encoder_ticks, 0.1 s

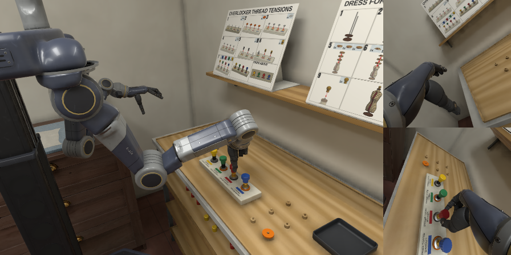R joints -5 32 24 79 24 -100 -74, 522 -178 87, 0 0 -100, 44 90 0, 12, tips 14 27 124, 15 64 125, 7 45 63, -10 43 56, -22 42 51. L joints 22 -7 30 127 52 -72 -43, 399 350 201, 50 0 -87, -87 0 -50, 96, tips 15 12 123, 21 -106 124, 4 -106 125, -13 -107 122, -28 -104 102. Torso joints 589. Base. Camera 93 -819 589, 36 84 -41, 90 -43 -8
1987,2410,2321,2944,2325,909,1208,12,14,27,124,15,64,125,7,45,63,-10,43,56,-22,42,51,2299,1966,2384,3494,2637,1232,1554,96,15,12,123,21,-106,124,4,-106,125,-13,-107,122,-28,-104,102,589,0,0,2048

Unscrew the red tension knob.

2051,2509,2248,2777,2347,790,957,0,17,44,119,18,47,120,7,45,63,-10,43,56,-22,42,51,2299,1966,2385,3495,2637,1230,1554,96,15,12,123,21,-106,124,4,-106,125,-13,-107,122,-28,-104,102,589,0,0,2048
